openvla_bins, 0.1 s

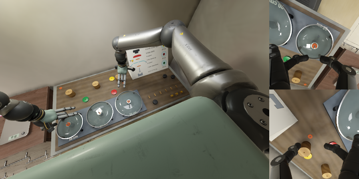R -92 -104 775, -1 51 86, -12 85 -51, 63, tips 0 -48 145, 23 103 129, 0 33 134, -23 103 129. L -459 200 554, -1 51 86, -74 58 -35, 27, tips 0 24 129, 23 -100 132, 0 -21 130, -23 -102 129. Base. Camera 736, 0 -51 -86

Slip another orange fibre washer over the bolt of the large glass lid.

125 133 141 128 128 128 96 128 130 125 128 128 128 128 126 128 128 128 128 128 128 128 128 128 128 56 128 128 128 128 128 128 128 128 128 128 128 128 128 128 128
